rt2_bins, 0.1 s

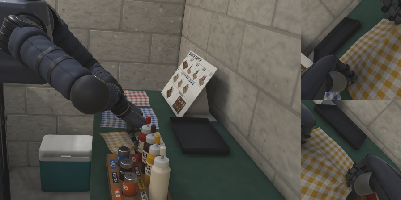R 442 -143 58, 3 0 -100, 99 17 3, 0, tips 15 45 122, 22 56 125, 4 55 124, -13 51 122, -28 53 110. L 445 42 15, 3 -1 -100, -98 18 -3, 0, tips 14 -49 123, 23 -52 126, 3 -48 125, -13 -47 122, -28 -49 109. Base. Camera 300 -1231 605, 15 93 -33, 99 -13 9

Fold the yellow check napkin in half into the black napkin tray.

0 128 128 128 128 128 128 255 128 128 128 128 128 128 128 128 128 128 128 128 128 128 128 128 128 128 128 128 128 255 128 128 128 128 128 128 128 128 128 128 128 128 128 128 128 128 128 128
